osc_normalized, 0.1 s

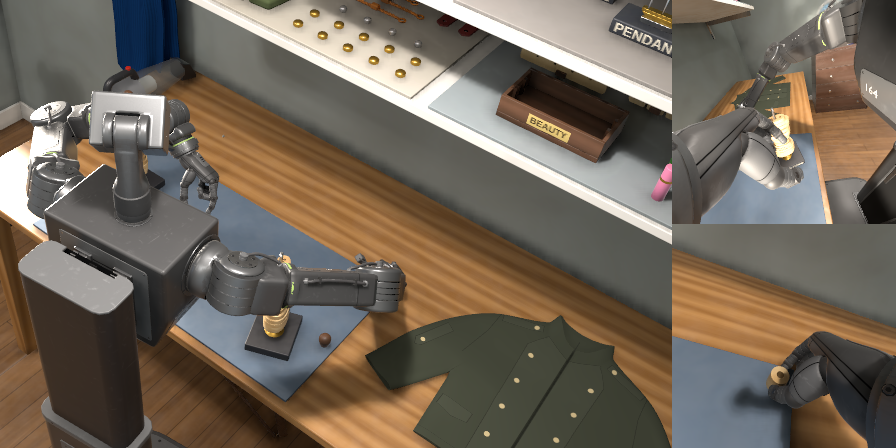R 618 -314 26, 13 35 -93, 94 -34 0, 11, tips 13 23 104, 12 55 105, 6 37 54, -8 34 49, -17 34 44. L 292 31 369, -47 -14 -87, -27 96 -1, 25, tips 13 -14 104, 13 -65 105, 5 -37 62, -8 -34 55, -18 -33 50. Base. Camera -753 -722 1596, 67 27 -70, 47 -87 11

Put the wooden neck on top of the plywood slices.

[-0.012, 0.001, 0.051, 0.000, 0.000, 0.000, 1.00, 0.000, 0.000, 0.000, 0.000, 0.000, 0.000, 0.000, 0.000, 0.000, 0.000, 0.000, 0.000, 0.000, 0.000, 0.000, 0.000, 0.000, 0.000, 0.000, 0.000, 0.000, 0.39, 0.000, 0.000, 0.000, 0.000, 0.000, 0.000, 0.000, 0.000, 0.000, 0.000, 0.000, 0.000, 0.000, 0.000, 0.000, 0.000, 0.000, 0.000]
